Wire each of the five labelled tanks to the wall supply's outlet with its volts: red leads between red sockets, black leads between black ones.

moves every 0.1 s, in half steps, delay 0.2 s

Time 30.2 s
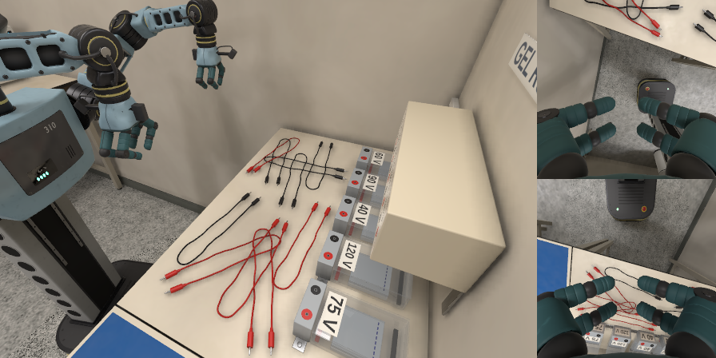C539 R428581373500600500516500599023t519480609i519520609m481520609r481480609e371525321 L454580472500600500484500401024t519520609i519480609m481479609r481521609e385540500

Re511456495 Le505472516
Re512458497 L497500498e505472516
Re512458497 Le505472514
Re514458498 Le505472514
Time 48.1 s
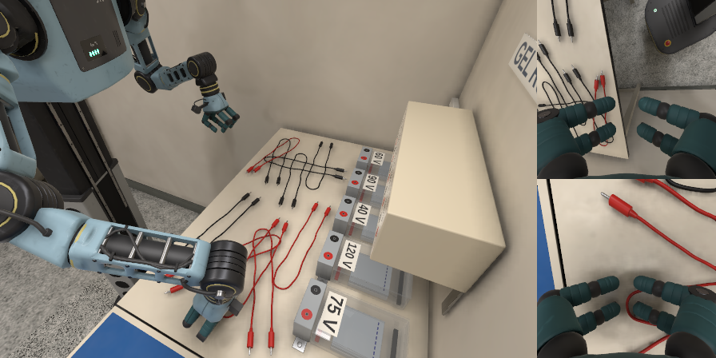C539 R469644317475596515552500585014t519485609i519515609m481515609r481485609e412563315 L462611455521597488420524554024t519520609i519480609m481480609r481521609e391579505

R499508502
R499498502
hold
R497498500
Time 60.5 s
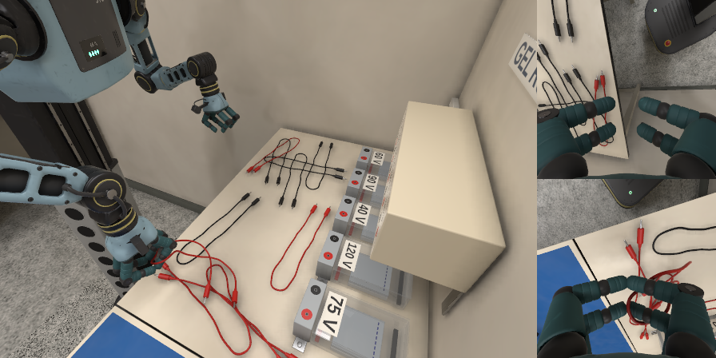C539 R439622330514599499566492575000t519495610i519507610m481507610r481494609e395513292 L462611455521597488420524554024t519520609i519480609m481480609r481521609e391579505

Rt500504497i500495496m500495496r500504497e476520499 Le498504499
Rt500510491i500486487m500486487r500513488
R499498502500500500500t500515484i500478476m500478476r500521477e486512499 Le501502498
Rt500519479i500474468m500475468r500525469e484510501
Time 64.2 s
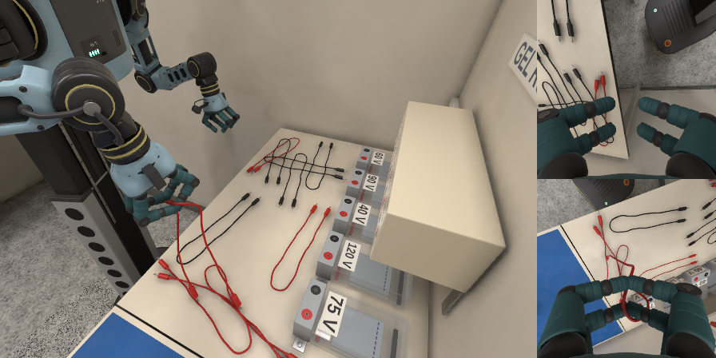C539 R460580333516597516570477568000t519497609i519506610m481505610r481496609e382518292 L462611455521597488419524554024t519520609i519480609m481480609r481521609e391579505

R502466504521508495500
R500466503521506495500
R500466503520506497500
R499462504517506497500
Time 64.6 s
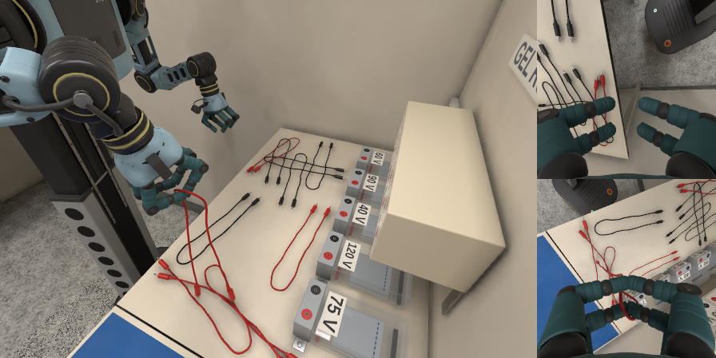C539 R464573334520594527572467561000t519497609i519506610m481505610r481496609e381517292 L461611455521597488420524554024t519520609i519480609m481480609r481521609e391579505

R503456512512504501500
R509452522
R522460538
R532474551
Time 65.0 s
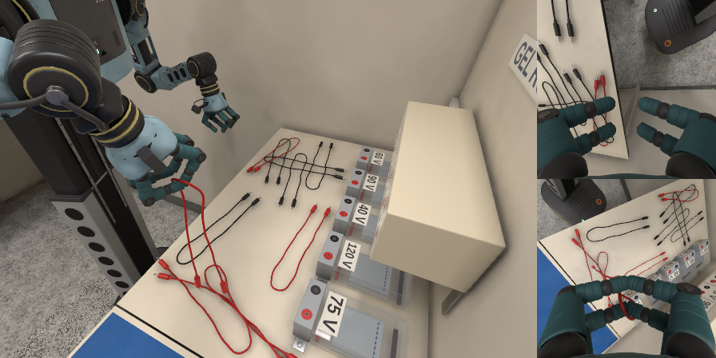C539 R464567334522591536574460555000t519497609i519506610m481505610r481496609e379517292 L462611455521597488420524554024t519520609i519480609m481480609r481521609e391579505

R545488568499500502500
R554496582
R562498595499502502500
R566498603499502502500e619482520
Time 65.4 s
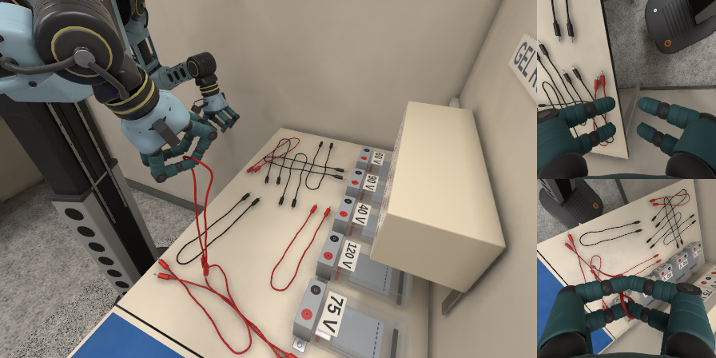C539 R469561342521591537574461554000t519497609i519506610m481505610r481496609e388516292 L462611455521597488420524554024t519520609i519480609m481480609r481521609e391579505

R568498607499500502500e625480530
R566498606499500502500e620480539
R561498599499500502500e612480547
R557500591499502502500e599484551
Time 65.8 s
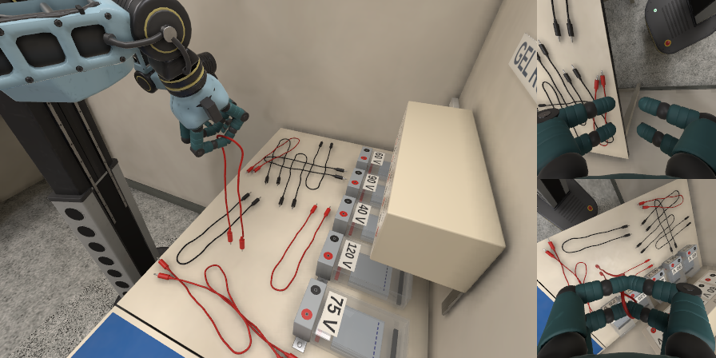C539 R481561358520591536575463554000t519497609i519506610m481505610r481496609e408513294 L462611455521597488420524554024t519520609i519480609m481480609r481521609e391579505

R547506574498502503500
R536516559498500503500
R516530536496500505500
R495542514495500506500
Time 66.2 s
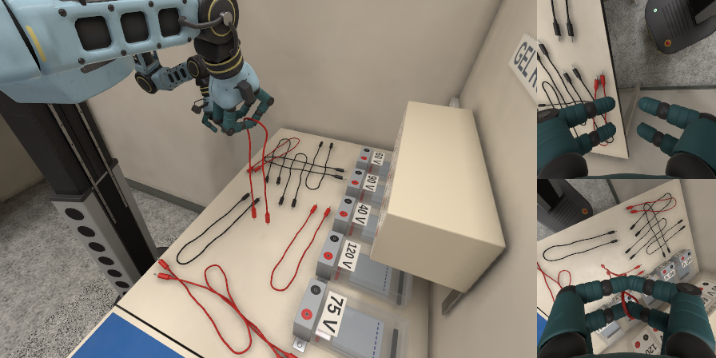C539 R491562374517592535576465554000t519497609i519506610m481505610r481496609e426511303 L462611455521597488420524554024t519520609i519480609m481480609r481521609e391580505

R476546492494502508500
R463544480493502510500
R459542475495502511500
R459544475495500511500
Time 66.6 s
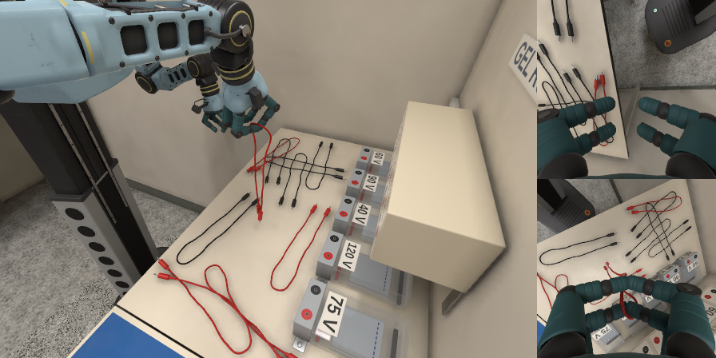C539 R492568378514594532578470555000t519497609i519506610m481505610r481496609e431512306 L462611455521597488420524554024t519520609i519480609m481480609r481521609e391580505

R459548475495500511500
R457556474492500511500
R446572468492502511500
R437592461492502511500e470520480
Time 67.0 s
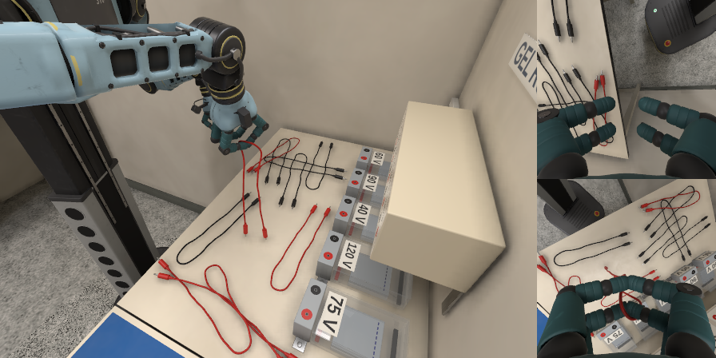C539 R485576374508595529580477556000t519497609i519506610m481505610r481496609e428514304 L462611455521597488420524554024t519520609i519480609m481480609r481521609e391580505

R426618453493502512500
R417636447493500512500
R413650446493500512500
R413656446493500510500
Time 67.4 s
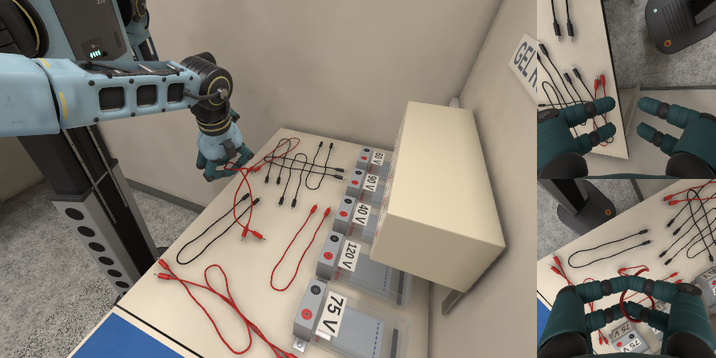C539 R477588368503597525581483556000t519497609i519506610m481505610r481496609e423518301 L462611455521597488420524554024t519520609i519480609m481480609r481521609e391580505

R416654448493502510500e484540498
R423648453493500510500
R435626460493500510500
R448602469493500510500
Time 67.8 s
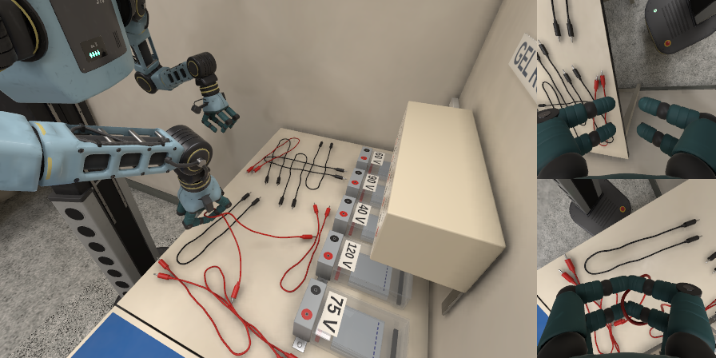C539 R461618358495598521583492556000t519497609i519506610m481505610r481496609e417526299 L462611455521597488420524554024t519520609i519480609m481480609r481521609e391580505

R467566478
R481536489
R491514496497500500500
hold
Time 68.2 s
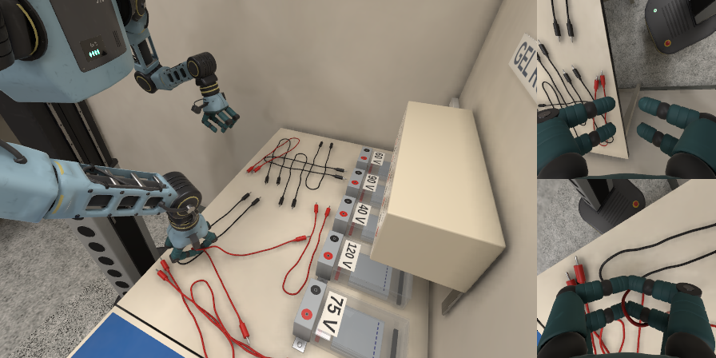C539 R452637351489598517583499556000t519497609i519506610m481505610r481496609e418532300 L462611455521597488420524554024t519520609i519480609m481480609r481521609e391579505

hold
hold
hold
hold
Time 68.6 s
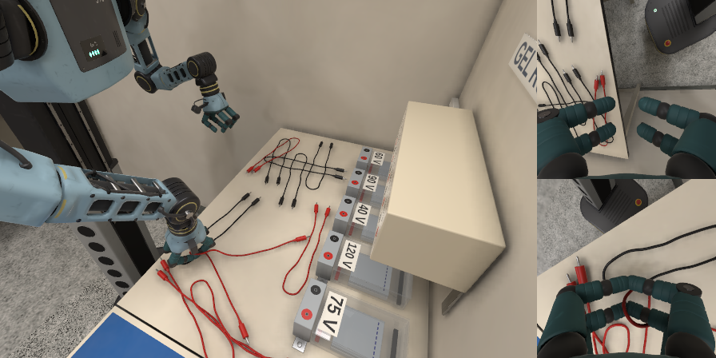C539 R451639351489598516583500556000t519497609i519506610m481505610r481496609e419533301 L462611455521597488420524554024t519520609i519480609m481480609r481521609e391579505

hold
R499506502t500514485i500477474m500478474r500521476
R499512502t500501494i500491488m500492488r500507489
R499514502t500485500i500511498m500512498r500487499
R499510502t500481501i500519500m500519499r500479500
R499506502t500483502m500522501
